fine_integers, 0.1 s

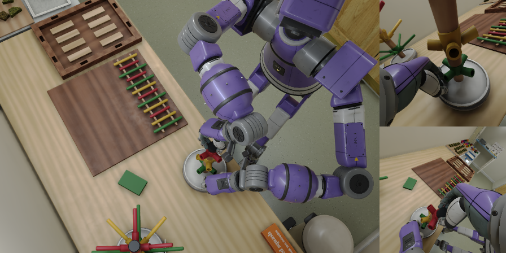R 464 60 259, 4 18 -98, 6 -98 -18, 22, tips 10 26 124, 23 61 125, 6 66 124, -11 43 56. L 475 112 42, -17 -20 -97, -85 52 4, 6, tips 15 -36 124, 24 -58 125, 6 -58 126, -10 -41 66. Base. Camera 817 237 1266, -32 -25 -92, -72 69 6
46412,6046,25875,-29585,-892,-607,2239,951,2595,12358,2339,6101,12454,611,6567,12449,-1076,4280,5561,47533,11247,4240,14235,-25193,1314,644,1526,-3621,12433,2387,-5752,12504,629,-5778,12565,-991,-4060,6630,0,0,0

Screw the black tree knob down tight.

46611,6123,25883,-29417,-3095,-384,733,2054,5799,11158,2187,5029,12023,501,4872,11797,-1028,4256,5595,47623,11226,4241,14234,-25193,1315,1348,1520,-3548,12430,2352,-5789,12523,649,-7081,13122,-989,-4060,6639,-9,-3,0
